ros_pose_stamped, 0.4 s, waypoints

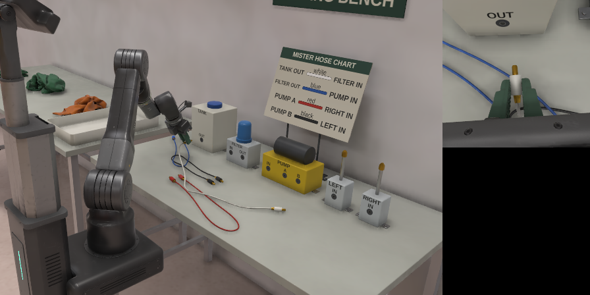R 645 371 72, 50 3 -87, 7 -100 0, 14. Base. Camera -522 -1097 774, 64 68 -36, 74 -67 3
pose: {position: {x: 0.6451, y: 0.3713, z: 0.0719}, orientation: {x: -0.965, y: -0.033, z: -0.259, w: 0.008}}
gripper: {position: 0.0143}
base: {forward: 0.0000, left: 0.0000, turn_left: 0.000}

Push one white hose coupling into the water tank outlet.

pose: {position: {x: 0.6988, y: 0.3950, z: 0.0528}, orientation: {x: -0.966, y: -0.002, z: -0.259, w: -0.001}}
gripper: {position: 0.0000}
base: {forward: 0.0003, left: 0.0007, turn_left: 0.000}
